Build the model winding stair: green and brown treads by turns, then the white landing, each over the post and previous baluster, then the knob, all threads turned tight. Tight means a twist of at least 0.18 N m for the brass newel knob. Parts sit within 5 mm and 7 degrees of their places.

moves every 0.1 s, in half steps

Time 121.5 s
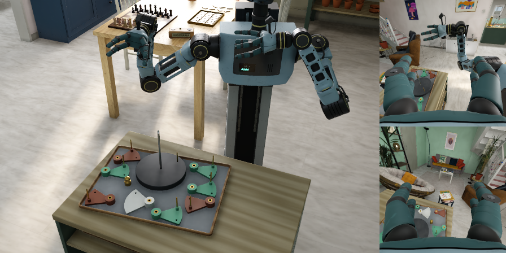C536 R442654571478513403404482520112t519434631i519566631m481566631r481434631e451721644 L540654589401513508509502600112t519566631i519434631m481434631r481566631e635711576

R503498503 L503500503
B501497499
B502487495
B504475490
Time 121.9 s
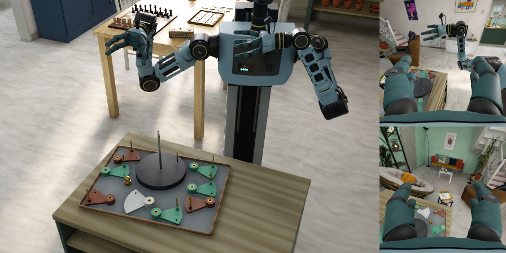C536 R440654572477513404404481521112t519434631i519566631m481566631r481434631e449721645 L538654589401512509510502600112t519566631i519434631m481434631r481566631e633711576

B506463485
L485500503 B508454482
B508448480
B509445479
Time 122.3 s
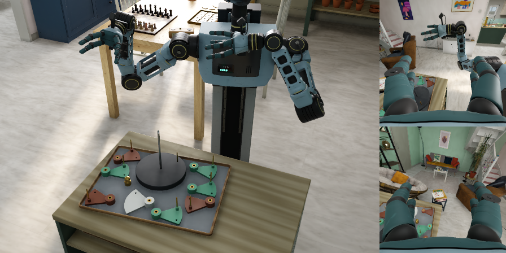C536 R413655577472513405405482526112t519434631i519566631m481566631r481434631e430721649 L512654589402513515515502599112t519566631i519434631m481434631r481566631e610711571

B509445478
L505498503 B508448479
B507455482
B506464486
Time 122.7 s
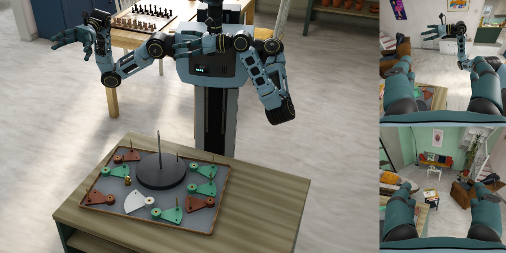C536 R387655584466513407407482531112t519434631i519566631m481566631r481434631e408721655 L486654590403513520521502598112t519566631i519434631m481434631r481566631e582711566

B504475490
B501488495
hold
hold
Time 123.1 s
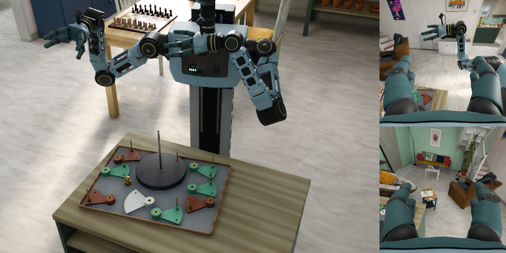C536 R383654586465513407407482532112t519434631i519566631m481566631r481434631e401720658 L482654591403513522522502597112t519566631i519434631m481434631r481566631e574711565

hold
hold
hold
hold
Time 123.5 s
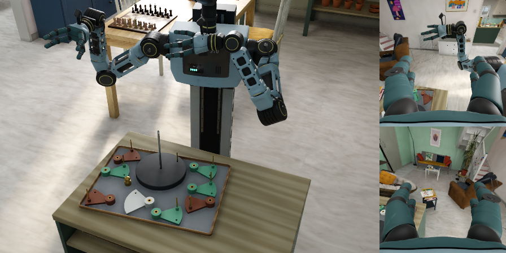C536 R382655586465513407407482532112t519434631i519566631m481566631r481434631e401721658 L481654591403513522522502597112t519566631i519434631m481434631r481566631e574711565

hold
hold
hold
hold
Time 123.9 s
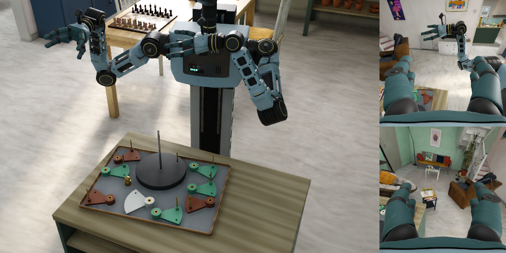C536 R382654586465513407407482532112t519434631i519566631m481566631r481434631e401721658 L482654591403513522522502598112t519566631i519434631m481434631r481566631e574711565

R505496495496498499500t500502500i500498500m500498500r500502500
R513492487495494497500t500512500i500488500m500488500r500512500
R526482469487488495500
R536476453480480491500t500511500i500489500m500489500r500511500
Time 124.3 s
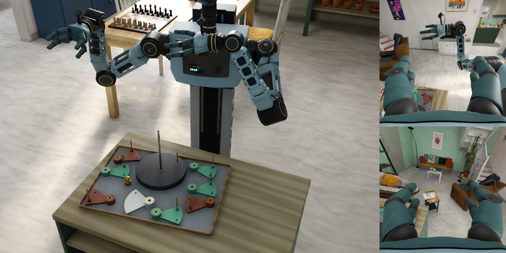C536 R384653584468511406406484530097t519444632i519557632m481557632r481443632e401720657 L482654591403513522522502597112t519566631i519434631m481434631r481566631e574711565

R545468435474474490500t500511499i500490499m500490499r500510499
R551464424468470486500t500511500i500489500m500489500r500511500
R557462417466468486500t500511500i500489500m500489500r500511500
R560460416464466485500t500512500i500488500m500488500r500512500
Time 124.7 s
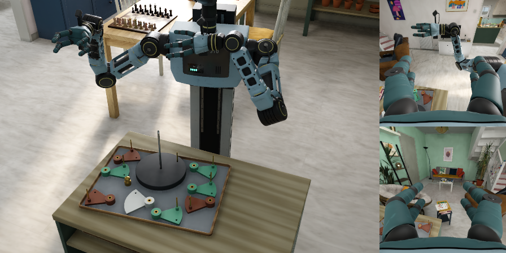C536 R393647570485495401401496515070t519458631i519544631m481544631r481456631e400720653 L482654591403513522522502598112t519566631i519434631m481434631r481566631e574711565

R560460414463464485500t500512500i500489500m500489500r500511500
R560460414463464485500t500505500i500490500m500490500r500510500
R560460414463466483500t500504500i500495500m500495500r500505500
R558460415465466483500t500501500i500499500m500499500r500501500
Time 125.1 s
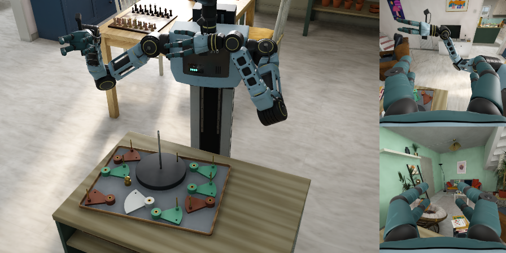C536 R401641557501479402400506498052t519466631i519534631m481534631r481466631e400720647 L482654591403513522522502598112t519566631i519434631m481434631r481566631e574711565

R554462421466468486500t500507499i500492499m500492499r500508499
R550468430470472489500t500501500i500499500m500499500r500501500
R539476448476478490500t500506499i500491498m500491498r500509498
R529482464483486494500t500498500i500501500m500501500r500499500
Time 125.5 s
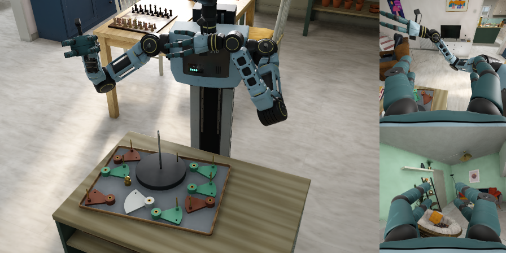C536 R410635544515461409403512479042t519471631i519529631m481529631r481471631e400719639 L482654591403513522522502598112t519566631i519434631m481434631r481566631e574711565

R517488481491492496500
hold
hold
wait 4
R505498503
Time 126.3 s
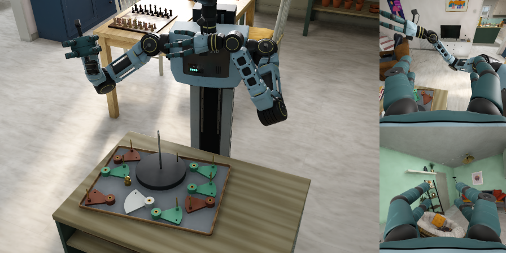C536 R411634543517458411404513476047t519468631i519531631m481531631r481469631e400718637 L482654591403513522522502597112t519566631i519434631m481434631r481566631e574711565

hold
R505498503
R505498503
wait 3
R503498503500498500500
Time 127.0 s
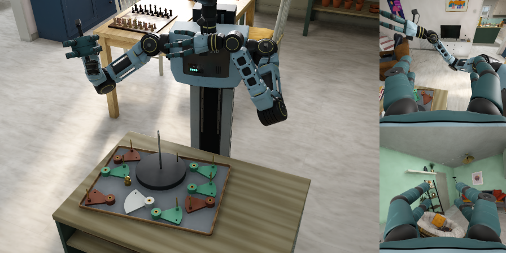C536 R412634543517458411404513476047t519468631i519531631m481531631r481469631e400719637 L482654591403513522522502597112t519566631i519434631m481434631r481566631e574711565

R508496500497494495500
R519492498495484486500
R530488497490472475500
R538482495487460460500e514512477
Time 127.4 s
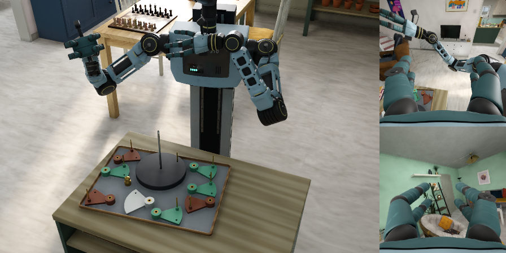C536 R414633542520455413407518469047t519468631i519531631m481532631r481468631e401719635 L482654591403513522522502598112t519566631i519434631m481434631r481566631e574711565

R541476493483448444500e520514468
R539470491480438429500e524516461
R530466489478430412500e530518454
R515468479482426397500e536518445
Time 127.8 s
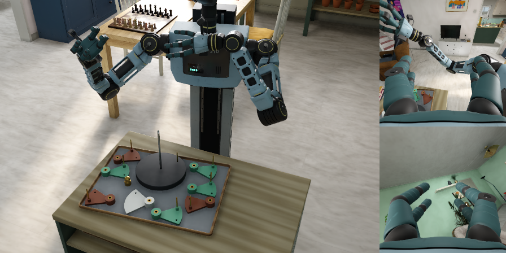C536 R420628541526435429440547435047t519468631i519532631m481532631r481468631e405722630 L482654591403513522522502598112t519566631i519434631m481434631r481566631e574711565

R499478461488422382500e544518439
R489498436497420370500e549516434
R488528405510420358500e556512429
R501566369527420354500e559508428
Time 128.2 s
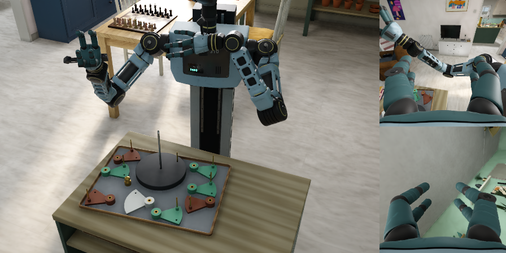C536 R418627530502423436518563424047t519468631i519532631m481532631r481468631e412724620 L482654591403513522522502598112t519566631i519434631m481434631r481566631e574711565

R531608339547422355500e558500430
R577650319567426366500e555492433
R622688320586432383500e548486440
R657720336602436410500e537480447
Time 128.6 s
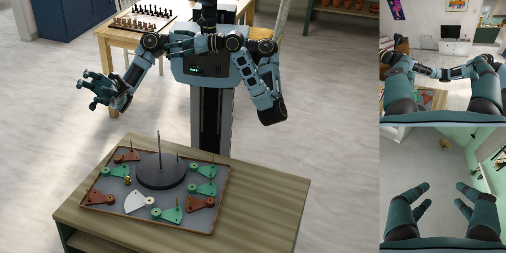C536 R429653500487458410585543468047t519468631i519532631m481532631r481468631e422724608 L482654591403513522522502598112t519566631i519434631m481434631r481566631e574711565

R669744370610442436500e522474458
R659758411614446462500e508470469
R633760452610450479500
R599750489603454492500
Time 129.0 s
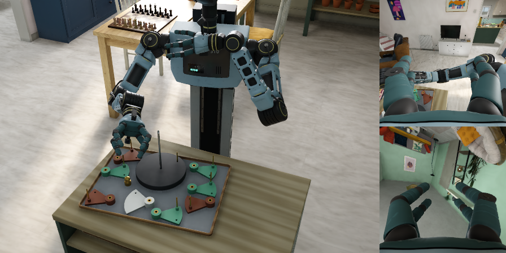C536 R455696485512519403595526517047t519468631i519532631m481532631r481468631e426721603 L482654591403513522522502598112t519566631i519434631m481434631r481566631e574711565

R566726516593458498500e480468489
R539696536582462499500e478470490
R518664545570466499500e479472493
R507630547556472497500e483478496
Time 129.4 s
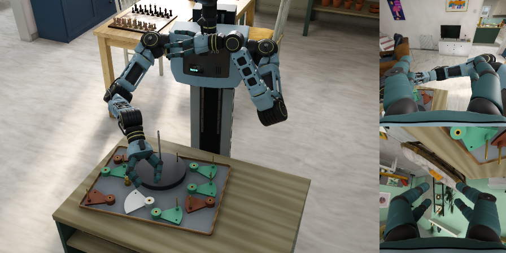C536 R463729490531558425589511545047t519468631i519532631m481532631r481468631e423717602 L482654591403513522522502598112t519566631i519434631m481434631r481566631e574711565

R500598543544478498500e488482497
R497568536533484498500e493486496
R498542524521490499500e497490497
R499520514511494498500
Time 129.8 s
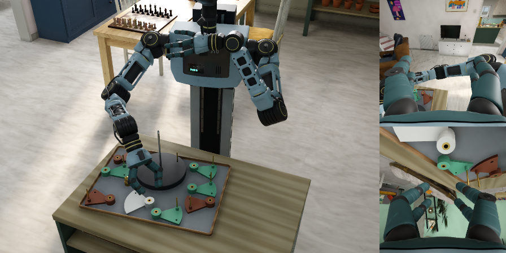C536 R463741496538570439584501554047t519468631i519532631m481532631r481468631e421715602 L482654591403513522522502598112t519566631i519434631m481434631r481566631e574711565

hold
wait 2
R501498502
hold
R504500499
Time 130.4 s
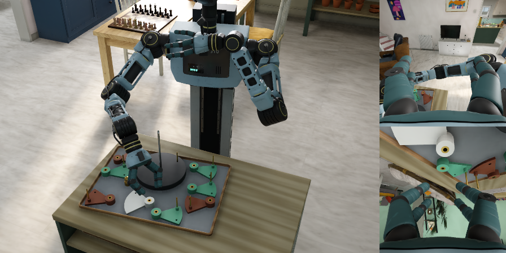C536 R463741496538570440584500554047t519468631i519532631m481532631r481468631e420715602 L482654591403513522522502597112t519566631i519434631m481434631r481566631e574711565

R509506490
R518518476
R530534460502500500500
R534548453
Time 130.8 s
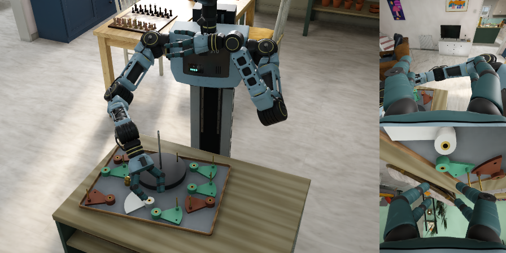C536 R465744492539571441584500554047t519468631i519532631m481532631r481468631e424714599 L482654591403513522522502598112t519566631i519434631m481434631r481566631e574711565

R530560460
R523566473
R512564486
R505554497t500510500i500489500m500489500r500511500
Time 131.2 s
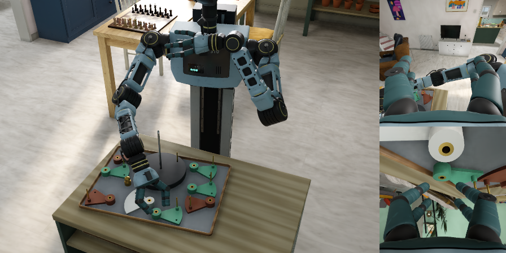C536 R469756486539571441584499555047t519468631i519532631m481531631r481469631e433714594 L482654591403513522522502598112t519566631i519434631m481434631r481566631e574711565

R501538502t500512500i500488500m500488500r500512500
R501524502t500512500i500488500m500488500r500512500
R501512502t500506498i500490497m500490497r500510497
Rt500516493i500472487m500475488r500525488
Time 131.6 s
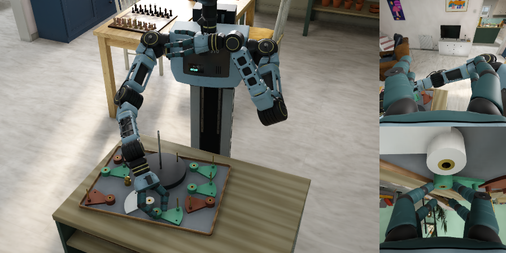C536 R469759486538571441584500554029t518478631i519523631m481517630r481483630e434716594 L482654591403513522522502597112t519566631i519434631m481434631r481566631e574711565

Rt500527486i500457474m500463476r500537476
Rt500530485i500455471m500465476r500535476
Rt500532484i500453469
Rm500473481r500527481
Ri500453468
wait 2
R500492502
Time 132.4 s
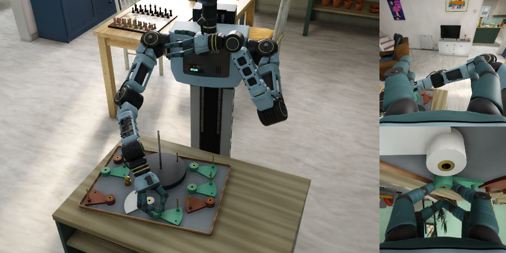C536 R469759486539571441584500555026t518479629i519522630m481505625r481495625e435716594 L482654591403513522522502598112t519566631i519434631m481434631r481566631e574711565

R500476502
R500446502500498500500
R501416502498492500500t500527488i500458475m500478485r500522485
R501388504500482500500t500521492i500466483m500485492r500515492
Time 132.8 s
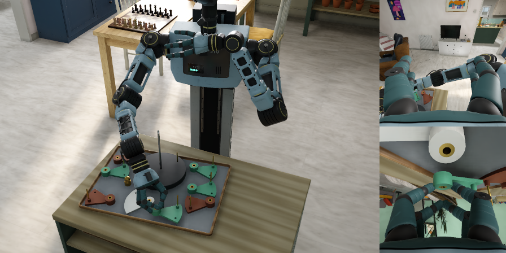C536 R469753486539571442583500555026t518479629i519522630m481505625r481495625e433714594 L482654591403513522522502597112t519566631i519434631m481434631r481566631e574711565

R501370504500472500500t500518494i500470487m500490495r500510495
R503360511500462500500t500521492i500465483m500485491r500515491
R505360524500456500500t500525490i500461479m500481488r500519488
R504364542500454500500t500527488i500457474m500477484r500523484
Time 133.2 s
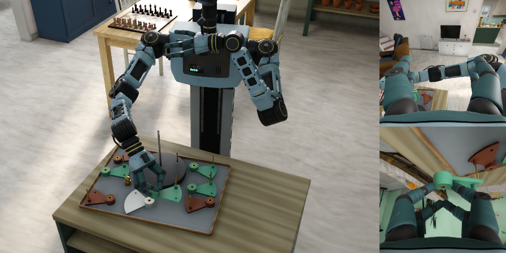C536 R469732488549571450572500570027t518479630i519522631m481505626r481495626e431705590 L482654591403513522522502597112t519566631i519434631m481434631r481566631e574711565

R503370563500454500500t500530485i500454469m500474480r500526480
R503380581500456500500t501531484i500453467m500472478r500528478
R504390594500458500500
R503406608500456500500e456482518
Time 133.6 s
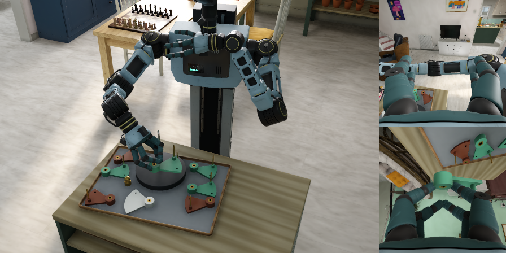C536 R470714497558571461555500583026t519480629i519522631m481505625r481495625e426699591 L482654591403513522522502597112t519566631i519434631m481434631r481566631e574711565

R505420616500454500500
R504442627500452500500
R505462633502450499500
R504482635502450499500
